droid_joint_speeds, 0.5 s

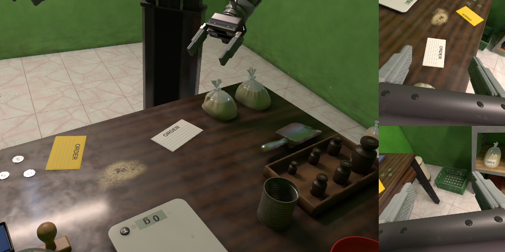R joints 91 34 61 122 -69 -79 148, 261 -340 225, 91 -18 -37, -23 -97 -8, 94. L joints 61 46 39 127 -64 -69 141, 319 270 184, 81 -27 -52, -35 -93 -7, 94. Torso joints 788. Camera 1174 483 568, -79 -23 -58, -32 95 6

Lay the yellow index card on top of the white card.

[0.01, 0.00, 0.00, 0.00, -0.01, 0.00, -0.01, 0.00, -1.85, -0.21, -0.23, 0.10, 1.87, 0.19, 0.91, 0.00, 0.000]
